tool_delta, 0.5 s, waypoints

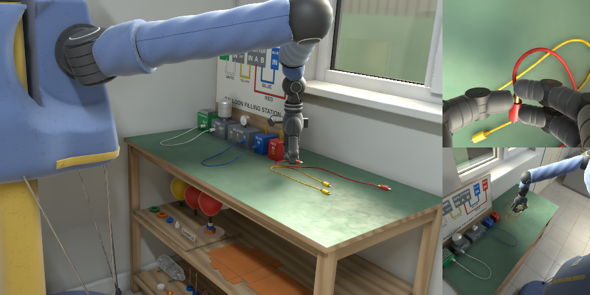R 259 510 1550, 5 100 1, 8 -1 100, 2, tips 0 -14 159, 15 7 159, -15 13 161. Base. Camera 571, 1 29 96, 100 -4 0

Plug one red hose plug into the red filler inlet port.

R595592504499498445498t500512493i500494496m500489494 B500500500
